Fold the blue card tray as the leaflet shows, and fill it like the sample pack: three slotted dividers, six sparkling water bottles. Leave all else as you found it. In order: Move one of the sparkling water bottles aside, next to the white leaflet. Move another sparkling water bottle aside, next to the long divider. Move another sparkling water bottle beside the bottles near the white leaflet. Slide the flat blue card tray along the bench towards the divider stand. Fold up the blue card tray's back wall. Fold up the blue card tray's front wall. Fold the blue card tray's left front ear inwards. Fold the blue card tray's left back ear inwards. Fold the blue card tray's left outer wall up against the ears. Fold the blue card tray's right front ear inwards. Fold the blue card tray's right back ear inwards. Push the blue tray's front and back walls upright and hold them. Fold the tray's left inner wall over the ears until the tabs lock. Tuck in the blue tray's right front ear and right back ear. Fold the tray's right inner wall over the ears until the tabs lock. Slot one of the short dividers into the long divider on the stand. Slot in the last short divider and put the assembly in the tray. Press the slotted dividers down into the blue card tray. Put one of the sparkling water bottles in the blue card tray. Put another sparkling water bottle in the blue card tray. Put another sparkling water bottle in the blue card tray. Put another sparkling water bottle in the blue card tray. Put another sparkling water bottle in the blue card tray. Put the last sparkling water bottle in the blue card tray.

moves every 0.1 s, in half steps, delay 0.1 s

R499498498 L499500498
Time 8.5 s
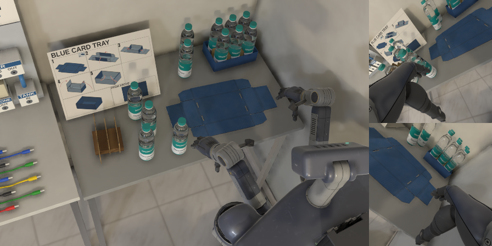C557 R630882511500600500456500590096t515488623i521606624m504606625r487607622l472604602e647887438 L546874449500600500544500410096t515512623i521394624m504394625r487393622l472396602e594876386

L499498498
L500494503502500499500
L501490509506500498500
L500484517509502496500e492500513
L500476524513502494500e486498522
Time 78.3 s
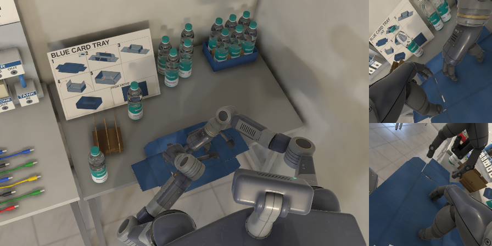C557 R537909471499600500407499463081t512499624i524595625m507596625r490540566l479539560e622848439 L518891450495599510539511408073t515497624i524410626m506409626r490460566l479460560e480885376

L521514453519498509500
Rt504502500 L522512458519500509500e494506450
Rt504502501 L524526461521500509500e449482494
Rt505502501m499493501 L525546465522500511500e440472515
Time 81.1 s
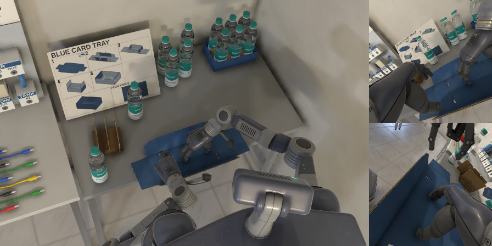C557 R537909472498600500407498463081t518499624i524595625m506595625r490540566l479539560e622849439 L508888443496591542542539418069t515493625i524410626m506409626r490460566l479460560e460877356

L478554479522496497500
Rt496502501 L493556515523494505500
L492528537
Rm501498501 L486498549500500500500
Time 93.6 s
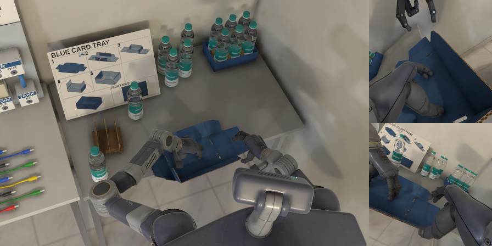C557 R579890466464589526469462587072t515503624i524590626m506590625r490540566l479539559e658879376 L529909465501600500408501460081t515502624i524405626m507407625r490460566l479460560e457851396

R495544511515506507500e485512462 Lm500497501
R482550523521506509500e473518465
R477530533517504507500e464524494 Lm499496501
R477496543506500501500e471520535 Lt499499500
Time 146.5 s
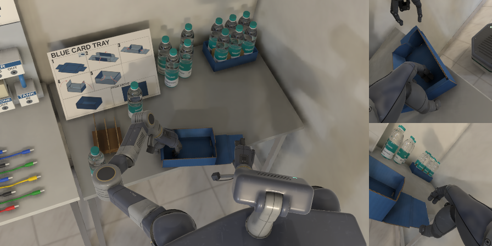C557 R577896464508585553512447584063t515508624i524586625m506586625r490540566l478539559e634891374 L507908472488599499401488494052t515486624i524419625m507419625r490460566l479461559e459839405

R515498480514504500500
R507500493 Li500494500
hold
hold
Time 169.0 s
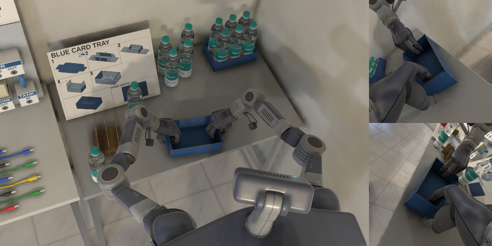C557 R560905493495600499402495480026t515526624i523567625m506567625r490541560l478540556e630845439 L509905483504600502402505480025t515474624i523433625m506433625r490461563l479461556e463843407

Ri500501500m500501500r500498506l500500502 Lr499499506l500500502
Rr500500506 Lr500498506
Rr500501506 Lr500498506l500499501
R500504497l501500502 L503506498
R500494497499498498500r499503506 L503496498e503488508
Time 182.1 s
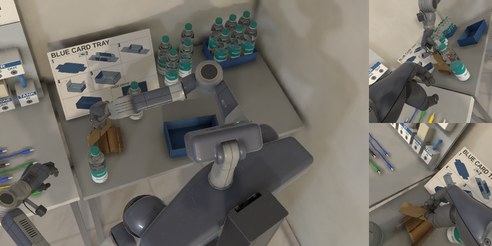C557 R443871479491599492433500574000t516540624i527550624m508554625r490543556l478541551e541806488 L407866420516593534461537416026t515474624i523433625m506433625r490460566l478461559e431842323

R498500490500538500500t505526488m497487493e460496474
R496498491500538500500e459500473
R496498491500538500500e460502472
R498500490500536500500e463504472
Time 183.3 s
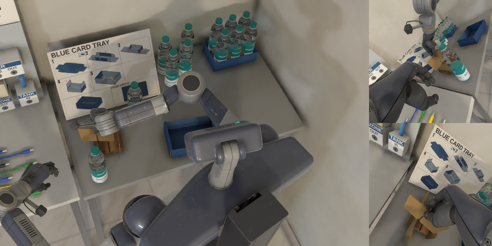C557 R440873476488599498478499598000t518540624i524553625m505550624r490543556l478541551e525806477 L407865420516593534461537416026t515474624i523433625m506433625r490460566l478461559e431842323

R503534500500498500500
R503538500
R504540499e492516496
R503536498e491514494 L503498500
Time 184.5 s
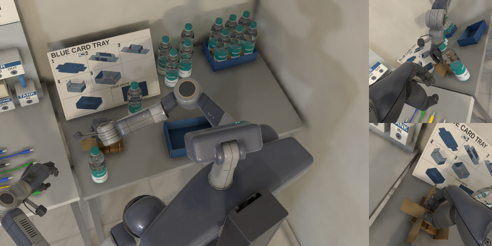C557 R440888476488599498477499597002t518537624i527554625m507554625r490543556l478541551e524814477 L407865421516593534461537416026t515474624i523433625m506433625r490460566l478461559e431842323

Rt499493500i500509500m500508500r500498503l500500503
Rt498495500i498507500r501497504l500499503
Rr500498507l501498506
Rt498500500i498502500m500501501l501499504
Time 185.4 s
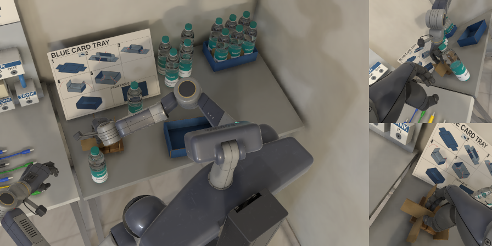C557 R440888476488599498477499597016t515531624i524563625m507562626r490540565l478540558e524814477 L407865421516593534461537416026t515474624i523433625m506433625r490460566l478461559e431842323

R508460501500492500500
R511464505500482500500
R513478508500474500500e531480522
R516492508500468500500e536488526
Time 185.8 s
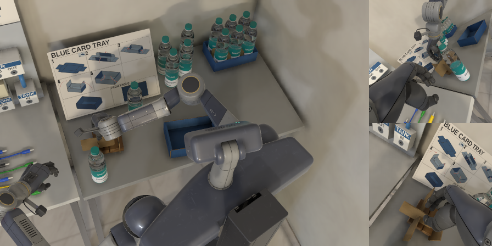C557 R441881476489599498470499595016t515531624i523563625m507562626r490540566l479540559e527810479 L407865420516593534461538416026t515474624i523433625m506433625r490460566l478461559e431842323

R517498510500464500500e540494528
R517500510500464500500e541496527
R519502509498466501500
R517500507498466501500
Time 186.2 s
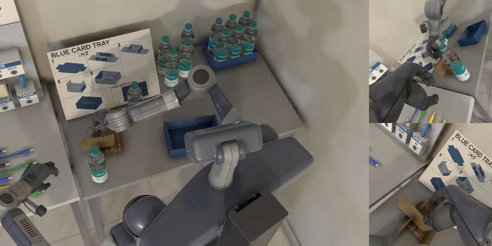C557 R444880479490599495446499584016t515531624i523563625m507562626r490540566l479540559e536808485 L407865421516593534461537416026t515474624i523433625m506433625r490460566l478461559e431842323

R516500508500466500500
R517500510500464500500
R517500510500464500500e533504516
R516500508500466500500e531500512
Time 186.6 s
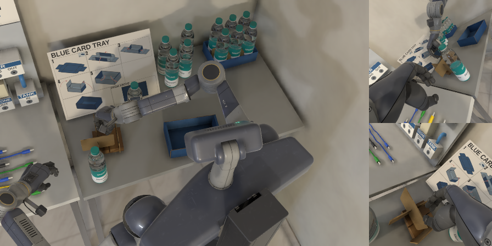C557 R447880481492599492426499567016t515531624i523563625m507562626r490540566l479540559e545809491 L407865421516593534461538416026t515474624i523433625m506433625r490460566l478461559e431842323

R516500508498466501500
R517500510498466501500
R517500510500466500500
R516500508500464500500
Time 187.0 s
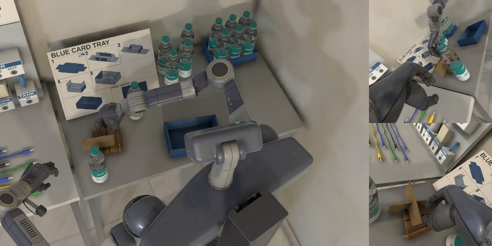C557 R451881483494599489411500545016t515531624i523563625m507562626r490540566l479540559e553811494 L407865420516593534461538416026t515474624i523433625m506433625r490460566l478461559e431842323

R517500510500464500500
R517500510500464500500e522528507
R516500508500464500500
R516500508500464500500
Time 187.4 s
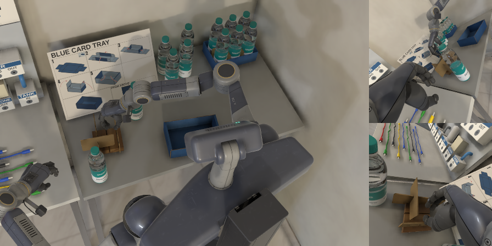C557 R454881485497599488402500519016t515531624i523563625m507562626r490540566l479540559e558817496 L407865421516593534461538416026t515474624i523433625m506433625r490460566l478461559e431842323

R517500510502466499500
R516500508502466499500
R515500507500468500500
R513500505498474501500
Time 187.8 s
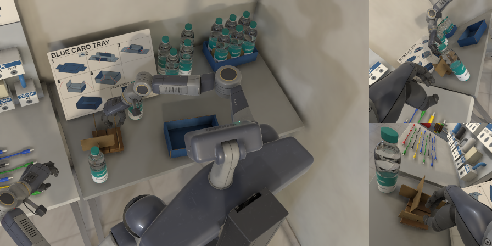C557 R457881487501599488400500492016t515531624i523563625m507562626r490540566l479540559e560824496 L407865421516593534461537416026t515474624i523433625m506433625r490460566l478461559e431842323

R508500501500486500500
R504500499
hold
hold
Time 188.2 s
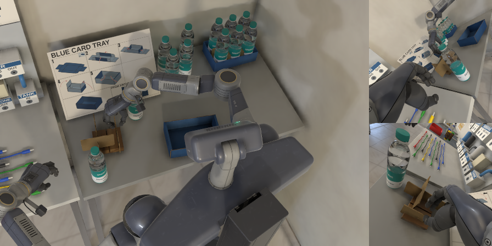C557 R458881488503599488402500480016t515531624i523563625m507562626r490540566l479540559e559827496 L407865421516593534461537416026t515474624i523433625m506433625r490460566l478461559e431842323

R503512500e494502499
R500526500500498500500e490510497
R500538500e492520496
R500542500
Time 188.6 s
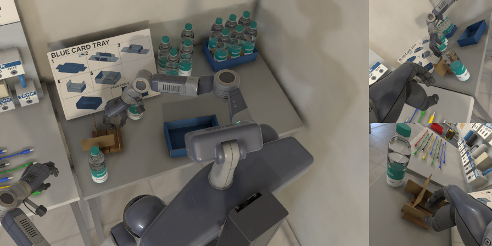C557 R458885488503599488402500479016t515531624i523563625m507562626r490540566l479540559e559828496 L407865421516593534461537416026t515474624i523433625m506433625r490460566l478461559e431842323

R503538500
R503528500
R502516499
hold
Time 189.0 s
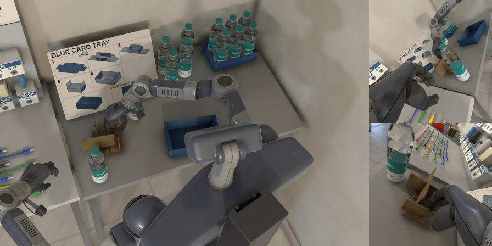C557 R458893488503599488402500480016t515531624i523563625m507562626r490540566l479540559e558833495 L407865421516593534461537416026t515474624i523433625m506433625r490460566l478461559e431842323

hold
R504498499t500504500i500497500m500495500
Ri500496500m500494500
Rt500504500i500496500m500494499
Rt500504500i500495500m500494499
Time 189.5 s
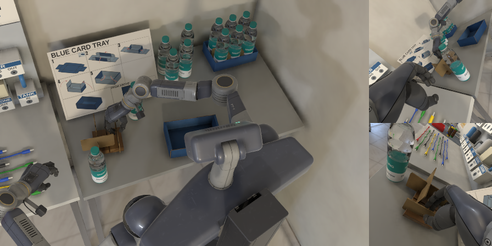C557 R458893488503599488402500480011t515534624i523561625m507558626r490540566l479540559e558833495 L407865421516593534461537416026t515474624i523433625m506433625r490460566l478461559e431842323

Rt500504500i500495500m500495500
Rt500504500i500495500m500495500
Rt499500500i500495500m499500500
Rt500501500i500499500m499499500
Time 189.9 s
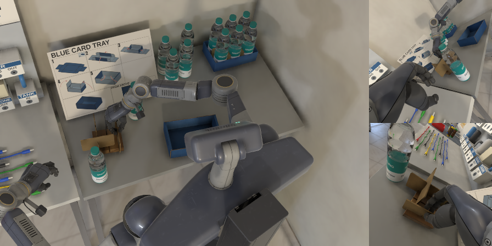C557 R458893488503599488402500480002t515537624i524556625m507553626r490540566l479540559e558833495 L407865421516593534461537416026t515474624i523433625m506433625r490460566l478461559e431842323

Rt501512496i499496498m499494497r500500499l500500499
Rt502522491i498492496m499489494r500500497l500500497
Rt503528487i497488494m499486492
Rt503526488r500500497l501500498
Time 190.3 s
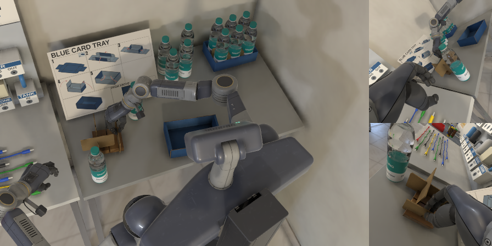C557 R458893488503599488402500480000t515539624i523553625m506553626r490540565l479540559e558833495 L407865421516593534461537416026t515474624i523433625m506433625r490460566l478461559e431842323

Rm499486492r500500497l501501498
Rl501501498
Rr500500497l500500498
Rl500500498
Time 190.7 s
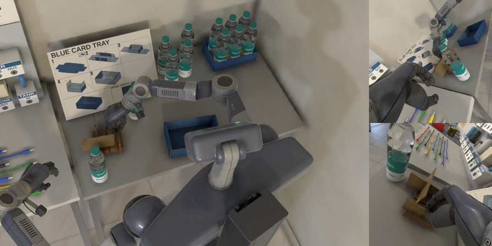C557 R458893488503599488402500480000t515540624i523552624m508552625r490540561l479540555e558833495 L407865421516593534461537416026t515474624i523433625m506433625r490460566l478461559e431842323

R502496499r500501497l500500498
R502482499
R503466500i498489495m497486492r500501498l500501498
R504448499e501472504
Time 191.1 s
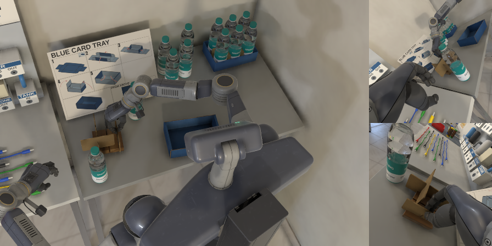C557 R458891488503599488402500480000t515540624i523552624m508552625r490541558l479540552e558832495 L407865421516593534461537416026t515474624i523433625m506433625r490460566l478461559e431842323

R503434498e503460505
R502418499r500501499e498456504
R503410500e500452503
R500424500500508500500
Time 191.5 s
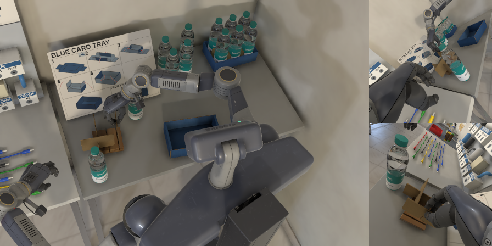C557 R458878488503599488402500480000t515540624i524552625m505552625r490541557l478541551e559824496 L407865421516593534461538416026t515474624i523433625m506433625r490460566l478461559e431842323

R496448501500516500500r499501499
R490472502500526500500
R487492502500532500500
R487498502500534503500
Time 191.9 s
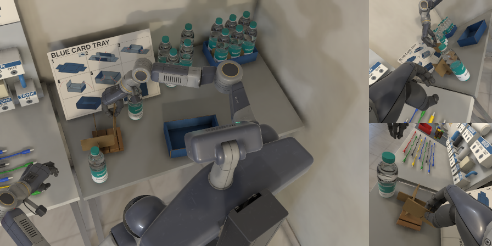C557 R456866489502599488400501492000t515540624i524552625m505552625r490542556l478541551e559816496 L407865421516593534461537416026t515474624i523433625m506433625r490460566l478461559e431842323

R487500502501536502500e495470496
R488500504500536500500e488464494
R487498502500534500500e484468492
R487498502500534500500e480470489
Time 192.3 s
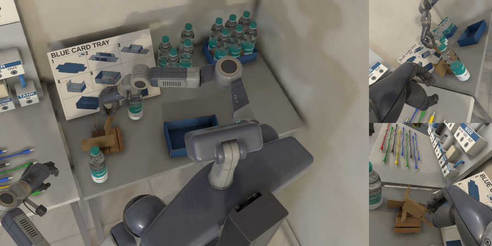C557 R452866489497599488402500522000t515540624i524552625m505552625r490542556l478541551e558809495 L407865421516593534461538416026t515474624i523433625m506433625r490460566l478461559e431842323

R488498501500536500500e476468487
R488500501500536500500e474474487
R487500502500536500500e470476485
R487498502500536500500e468478483
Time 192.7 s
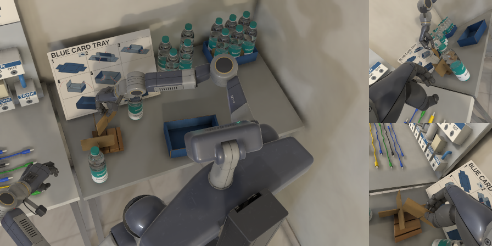C557 R448866490495599489412500547000t515540624i524552625m505552625r490542556l478541551e553803493 L407865421516593534461537416026t515474624i523433625m506433625r490460566l478461559e431842323

R487498502500536500500e467482481
R487498502500536500500e465488481
R487498502501536502500e463488479
R487496502501536502500e462490478
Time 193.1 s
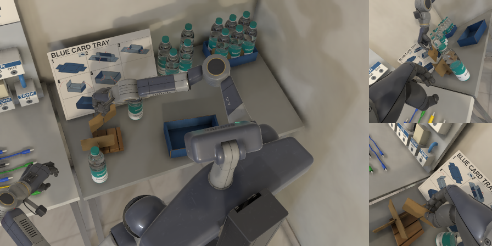C557 R445866490492599491428500570000t515540624i524552625m505552625r490542556l478541551e546798489 L407865421516593534461537416026t515474624i523433625m506433625r490460566l478461559e431842323

R487498502500534500500e462496478
R487500502500534500500
R487498502500536500500
R488500501500536500500t502525488m500486492r500501500
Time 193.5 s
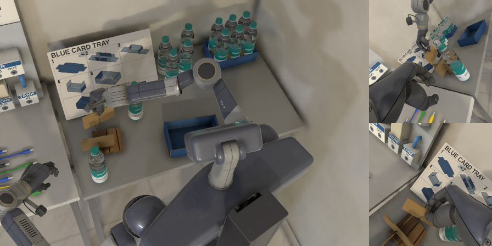C557 R441865491489599494450500586000t515540624i524552625m505552625r490542556l478541551e538797484 L407865421516593534461537416026t515474624i523433625m506433625r490460566l478461559e431842323

R488500501500534500500
R487504502500532500500
R488512501500530500500e458512468
R496524501502518499500m497487493e471516479
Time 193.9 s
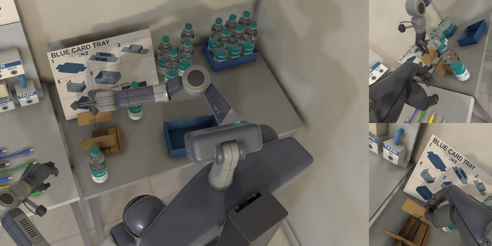C557 R437867492488599496474501596000t515540624i524552625m508552625r490543556l478541551e529799478 L407865421516593534461537416026t515474624i523433625m506433625r490460566l478461559e431842323

R500528500503506500500e485520493
R503518500e494514499
R504504499498500501500e497504500
hold
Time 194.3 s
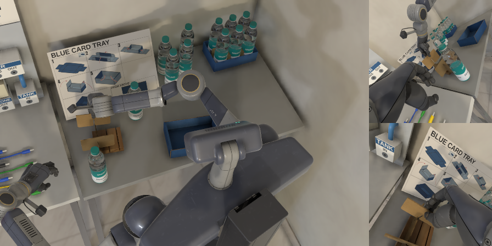C557 R437871492488599498479500598000t516540624i524552625m509552625r490543556l478541551e525802475 L407865421516593534461537416026t515474624i523433625m506433625r490460566l478461559e431842323

R503498498500500500500
R502500499
R504508499505498497500
R506518498508496494500
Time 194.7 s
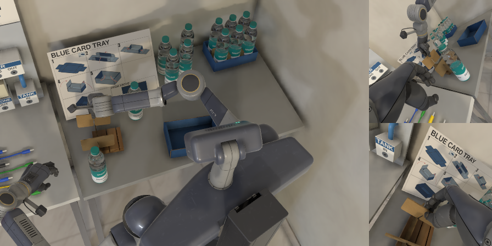C557 R437872492489599498479500598000t516540624i524552625m509552625r490543556l478541551e525802475 L407865420516593534461537416026t515474624i523433625m506433625r490460566l478461559e431842323

R506528498
R504534499
R504538499
R502538499
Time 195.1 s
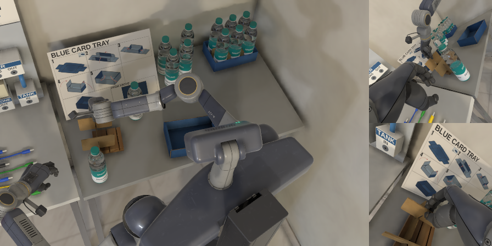C557 R437878492491600501478497597000t516540624i524552625m509552625r490543556l478541551e524805475 L407865420516593534461538416026t515474624i523433625m506433625r490460566l478461559e431842323

R503538498
R503532498
R502528499i497490496m496486492e490512493
R502524499
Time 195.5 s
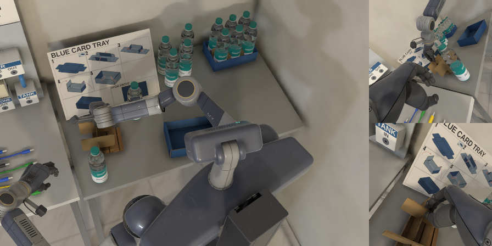C557 R437885492491600501478497597000t516540624i524552625m509552625r490543556l478541551e523809475 L407865421516593534461537416026t515474624i523433625m506433625r490460566l478461559e431842323

R505516497
hold
R504502499
hold
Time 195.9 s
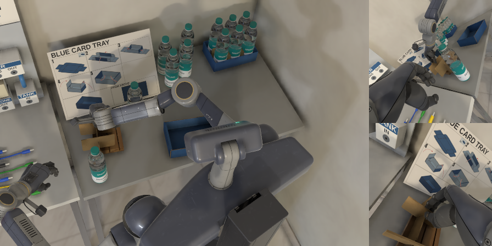C557 R437888492491600501478497597000t516540623i523553625m508552625r490543556l478541551e522810474 L407865421516593534461537416026t515474624i523433625m506433625r490460566l478461559e431842323

hold
Re502522506
Re508544514
Re508552514
Ri498488495m497485491e507552510
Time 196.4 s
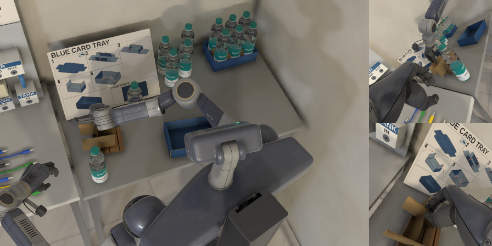C557 R437888492491600501478497597000t516540623i523553625m508552625r490543556l478541551e523814476 L407865420516593534461537416026t515474624i523433625m506433625r490460566l478461559e431842323

Re510566510
Re514590512
R505500504e508570501
Re504554495
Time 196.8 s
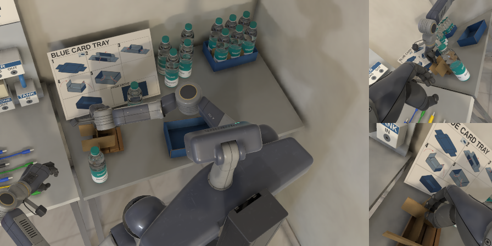C557 R437888492491600501478497597000t516540624i525553625m507552625r490543556l478541551e526825478 L407865420516593534461538416026t515474624i523433625m506433625r490460566l478461559e431842323

Re503554490
Re502556486
Re500552483
Re499546481
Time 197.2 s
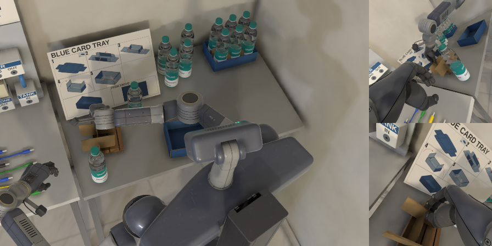C557 R437888492491600501478497597000t516540624i525553625m507552625r490543556l478541551e527837477 L407865420516593534461538416026t515474624i523433625m506433625r490460566l478461559e431842323

R503498500e497542478
R503486500e494522485
R504472499
R518460497503494500500
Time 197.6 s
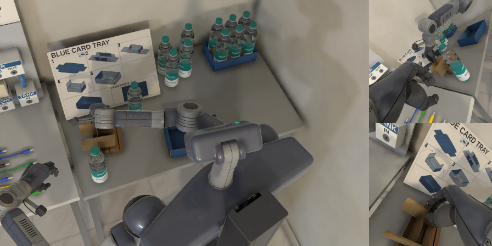C557 R437887492491600500478498597000t516540624i525553625m507552625r490543556l478541551e527845473 L407865421516593534461537416026t515474624i523433625m506433625r490460566l478461559e431842323

R535456497502486499500
R558462496500478500500
R574472494500470500500
R581478494500464500500e587520544
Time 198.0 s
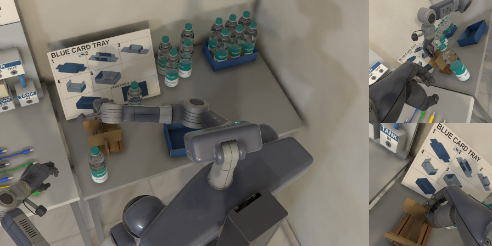C557 R444878492491600501468496595000t516540624i525553625m507552625r490543556l478541551e534846479 L407865420516593534461538416026t515474624i523433625m506433625r490460566l478461559e431842323

R584480494499464498500
R586482493499464498500
R583482493502464499500
R583482493502464499500e588514514
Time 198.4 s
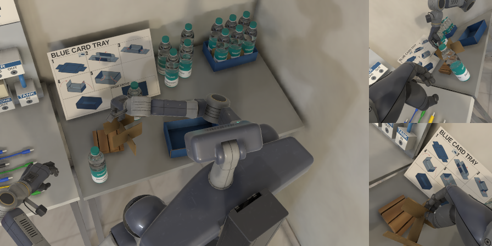C557 R463874491491600499444496583000t516540624i525553625m507552625r490543556l478541551e554851487 L407865421516593534461538416026t515474624i523433625m506433625r490460566l478461559e431842323

R584482494499466498500e590510510
R584484494499466498500
R583486496499464498500
R584490497499464498500
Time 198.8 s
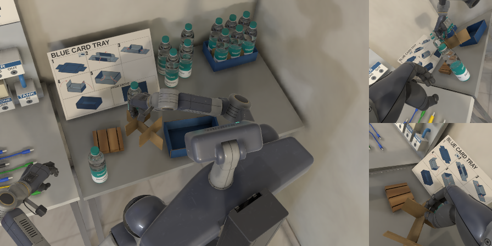C557 R481870490492600498424496565000t516540624i525553625m507552625r490543556l478541551e574855489 L407865421516593534461538416026t515474624i523433625m506433625r490460566l478461559e431842323

R584492497500466500500
R585496499502466499500e582512474
R585498499500464497500e580510471
R586502500499464498500e572514464
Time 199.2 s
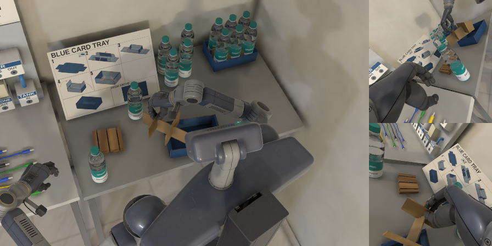C557 R499869489494600496409496542000t516540624i525553625m507552625r490543556l478541551e594859485 L407865421516593534461538416026t515474624i523433625m506433625r490460566l478461559e431842323

R584506502499466498500e566516458
R582506501502466499500
R579506501502468499500
R562506501499474498500
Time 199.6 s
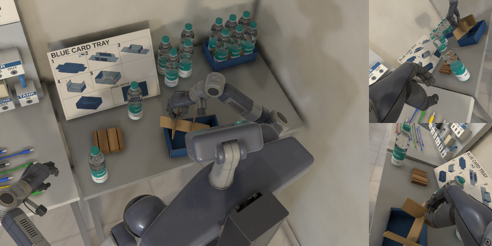C557 R516869490495600495402496520000t516540624i525553625m507552625r490543556l478541551e609862476 L407865421516593534461538416026t515474624i523433625m506433625r490460566l478461559e431842323

R544504500499482498500
R524502500500490497500
hold
hold
